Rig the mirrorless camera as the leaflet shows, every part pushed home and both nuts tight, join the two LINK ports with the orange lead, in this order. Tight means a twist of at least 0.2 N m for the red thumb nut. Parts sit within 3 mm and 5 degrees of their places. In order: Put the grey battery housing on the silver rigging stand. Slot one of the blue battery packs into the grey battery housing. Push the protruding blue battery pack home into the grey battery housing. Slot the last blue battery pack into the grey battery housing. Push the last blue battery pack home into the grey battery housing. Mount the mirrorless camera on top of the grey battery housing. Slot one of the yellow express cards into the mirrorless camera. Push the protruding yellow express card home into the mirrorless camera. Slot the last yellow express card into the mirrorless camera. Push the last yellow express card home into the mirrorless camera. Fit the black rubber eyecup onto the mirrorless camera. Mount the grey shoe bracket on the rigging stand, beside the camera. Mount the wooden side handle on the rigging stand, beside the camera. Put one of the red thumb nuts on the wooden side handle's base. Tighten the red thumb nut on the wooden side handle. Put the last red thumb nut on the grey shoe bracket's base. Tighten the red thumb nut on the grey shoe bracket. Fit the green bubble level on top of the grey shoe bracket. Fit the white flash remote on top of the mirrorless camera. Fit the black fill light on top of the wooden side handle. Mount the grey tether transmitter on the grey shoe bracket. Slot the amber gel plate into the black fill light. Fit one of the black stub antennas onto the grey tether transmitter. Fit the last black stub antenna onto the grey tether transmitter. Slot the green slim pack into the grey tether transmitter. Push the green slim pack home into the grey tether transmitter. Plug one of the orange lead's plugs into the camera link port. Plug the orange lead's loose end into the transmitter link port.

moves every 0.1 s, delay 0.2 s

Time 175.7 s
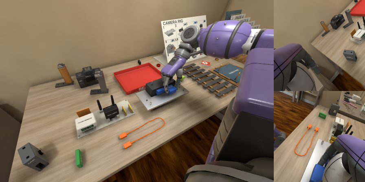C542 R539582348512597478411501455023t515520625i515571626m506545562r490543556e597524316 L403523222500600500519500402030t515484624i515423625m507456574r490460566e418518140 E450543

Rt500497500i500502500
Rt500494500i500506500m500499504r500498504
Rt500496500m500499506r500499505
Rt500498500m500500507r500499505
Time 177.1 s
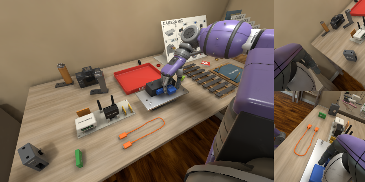C542 R540582348512597478411501455030t515516625i515578626m506544574r490541566e597524316 L403523222500600500519500402030t515484624i515423625m507456574r490460566e418517140 E450543

R509500483e512500484
R504500486
R494501490
R486501492
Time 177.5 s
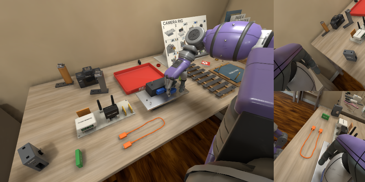C542 R542582342512597478411501455030t515516625i515578626m506544574r490541566e601523311 L403523222500600500519500402030t515484624i515423625m507456574r490460566e418517140 E450543

R483501493
R486500496
R491500502
R495500506
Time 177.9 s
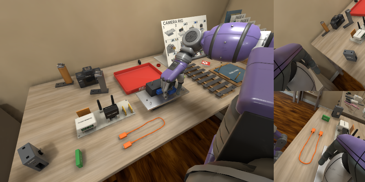C542 R537582339512597478411501455030t515516625i515578626m506544574r490541566e600523312 L403523222500600500519500402030t515484624i515423625m507456574r490460566e418517140 E450543

R496500508
R496499508
R496499508
R496500509
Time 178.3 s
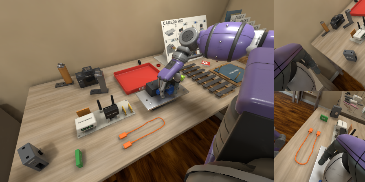C542 R535582342512597478411501455030t518516625i515578626m506544574r490541566e598524315 L403523222500600500519500402030t515484624i515423625m507456574r490460566e418517140 E450543

R495500509t495500499
R495499508t494500499
R495499508t492501499
R495500509t489501499
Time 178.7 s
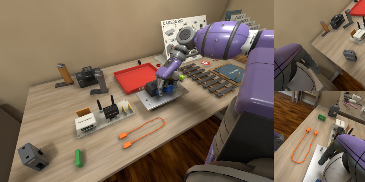C542 R533582345512597478410501456031t521515624i515578626m506544574r490541566e596524317 L403523222500600500519500402030t515484624i515423625m507456574r490460566e418517140 E450543

R495500510t487502499
R495500510t484502499
R495500510t484502499
R495500509t484501499
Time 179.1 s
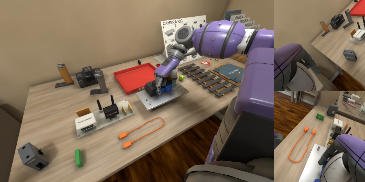C542 R532582347512597477410501456030t521516624i516578626m506544574r490541566e595525319 L403523222500600500519500402030t515484624i515423625m507456574r490460566e418517140 E450543

Rt485501499i498500499
R496500508t486501499
hold
Rt486501499
R499499503i496500499
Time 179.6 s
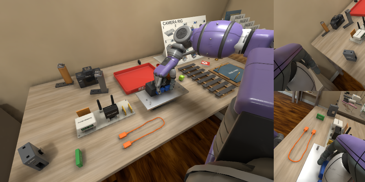C542 R532582347513597477411501455029t516516624i517577625m506544574r490541566e594525320 L403523222500600500519500402030t515484624i515423625m507456574r490460566e418518140 E450543

R503496495t486501498
R506489490500500500500
R507479488t491500498i498501500
R504470493t497499499i501500501
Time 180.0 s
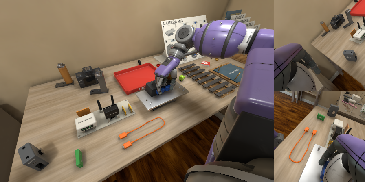C542 R534580344513597478411501455029t506517624i514577624m506544574r490541566e597524316 L403523222500600500519500402030t515484624i515423625m507456574r490460566e418517140 E450543

R500462500t507499501
R497456507t511499502e495503506
R495455509t510499501i501500500e491504511
R495460508
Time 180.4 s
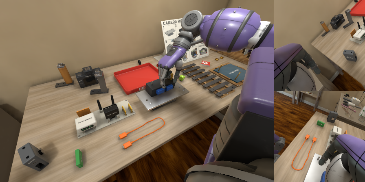C542 R534565344513597478411501455030t509516624i514578625m506544574r490541566e598523316 L403523222500600500519500402030t515484624i515423625m507456574r490460566e418517140 E450543

R496470506
R498482504t501500500
R499492502
hold
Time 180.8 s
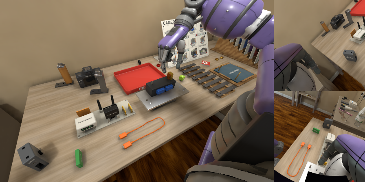C542 R533552347513597478411501455031t514515624i515578625m506544574r490541566e594524319 L403523222500600500519500402030t515484624i515423625m507456574r490460566e418517140 E450543

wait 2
B500498500
B502494500
B505487500
B508480500
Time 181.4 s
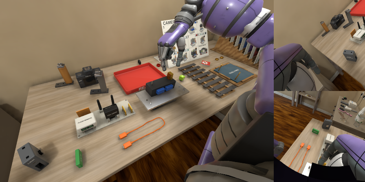C542 R533551347513597478411502455030t515516624i515578625m506544574r490541566e594524320 L403523222500600500519500402030t515484624i515423625m507456574r490460566e418517140 E450543

B510474500
B511470500
B512467500
B513465500
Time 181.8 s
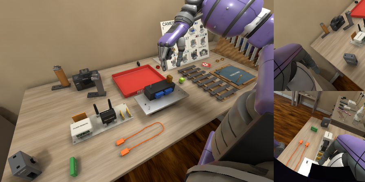C542 R533551347513597478411502455030t515516624i515578625m506544574r490541566e594524322 L403523222500600500519500402030t515484624i515423625m507456574r490460566e419517141 E450543

B513464500
B513465500
B512468500
B511471500
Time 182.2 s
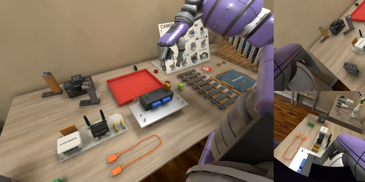C542 R533552347513597478411501455030t515516624i515578625m506544574r490541566e594524321 L403523222500600500519500402030t515484624i515423625m507456574r490460566e419517141 E450543

B509475500
B507481500
B505488500
hold
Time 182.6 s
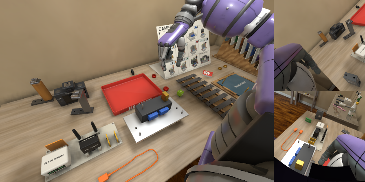C542 R532552347513597478411501455030t515516624i515578625m506544574r490541566e594524320 L403523222500600500519500402030t515484624i515423625m507456574r490460566e418517140 E450543

hold
hold
hold
hold
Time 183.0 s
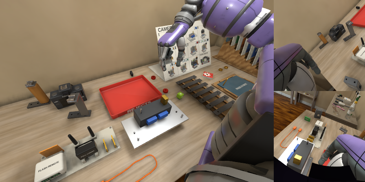C542 R533551347513597478411501455030t515516624i515578625m506544574r490541566e594524320 L403523222500600500519500402030t515484624i515423625m507456574r490460566e418517140 E450543

hold
hold
hold
Ri500501501m500500501
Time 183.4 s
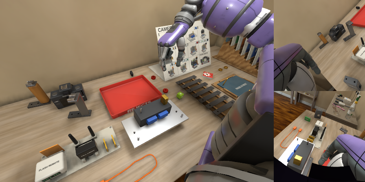C542 R532551347513597478411501455030t515516624i515578625m506544574r490541566e594524320 L403523222500600500519500402030t515484624i515423625m507456574r490460566e418517140 E450543

Rt500494501i501507501m499500509r500499504
Rt500485501i503516501m498507529r499499522
Rt500477500i505520500m498534546r498522548
Rt500478498i505518498m498555540r497558551
Ri503512498m500550521r499560532
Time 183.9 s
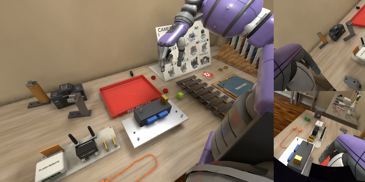C542 R532551347513597478411501455056t515501625i518594627m505551604r489540590e594524320 L403523222500600500519500402030t515484624i515423625m507456574r490460566e418517140 E450543

Rm501532504r499544508
Rm500514500r500519498
Rr500509498
R494501500t500504501i500492501m500493500r500496499
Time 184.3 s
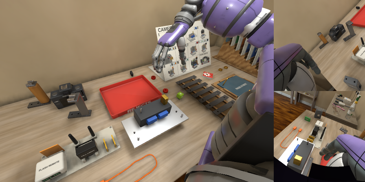C542 R532551347513597478411501455096t515488623i521605624m504604625r488603623e594524320 L403523222500600500519500402030t515484624i515423625m507456574r490460566e418517140 E450543

R482502500501500501500t500510501i500486501m500489499r500489500
R468504500502500501500t500513501i500486501m500489500r500488500
R454506500503500501500t500513500i500490500m500489500r500489500
R445507500503500502500t500505500i500495500m500495500r500495500
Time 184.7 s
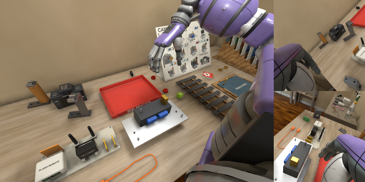C542 R526552347512597479411501455082t515497624i521592625m504595625r488595622e591524322 L403523222500600500519500402030t515484624i515423625m507456574r490460566e418517140 E450543

R441507500504499503500t500505500m500495500r500496500
R443507500504500502500t500505500i500498500m500499500r500498500
R443508500504500502500t500502500i501500500m500498500
R443508500503500503500t500505500i500497500m500498500
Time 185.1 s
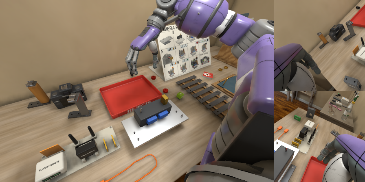C542 R502555347510598484411502455068t515505624i521587625m504588625r488589622e578526332 L403523222500600500519500402030t515484624i515423625m507456574r490460566e418517140 E450543

R442507500503500503500t500499500i500501500m500499500
R442507500504500503500i500501500e456502517
R443507500504500502500t500498500e458500513
R443507500504500502500
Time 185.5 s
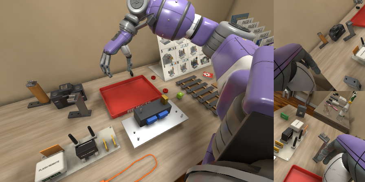C542 R478559346507599488411501454065t515507624i521587625m504587625r488588622e561528340 L403523222500600500519500402030t515484624i515423625m507456574r490460566e418517140 E450543

R442508500504500502500
R442508500504500503500
R443508500504500503500
R442508500504500503500
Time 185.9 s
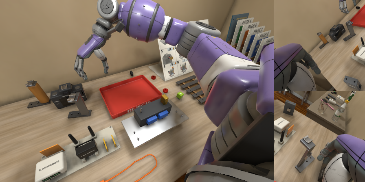C542 R454562346504600493411501454066t515506624i521587625m504587625r488588622e541529343 L403523222500600500519500402030t515484624i515423625m507456574r490460566e418517140 E450543

R443507501504500502500
R446510501504500502500e449497492
R453514501504500502500
R466517501503500502500
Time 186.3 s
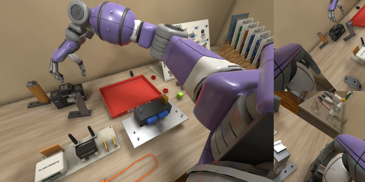C542 R431565346502600497411500454066t515506624i521587625m504587625r488588622e519529341 L403523222500600500519500402030t515484624i515423625m507456574r490460566e418517140 E450543

R484519501
R497514501
hold
hold
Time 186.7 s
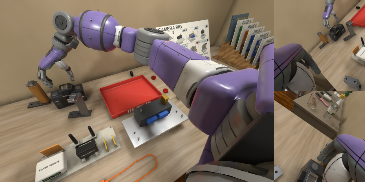C542 R422572346500600500411500454066t515506624i521587625m504587625r488588622e511532338 L403523222500600500519500402030t515484624i515423625m507456574r490460566e418517140 E450543

hold
R499505501
R499509502
R499513501500499500500
R499514501
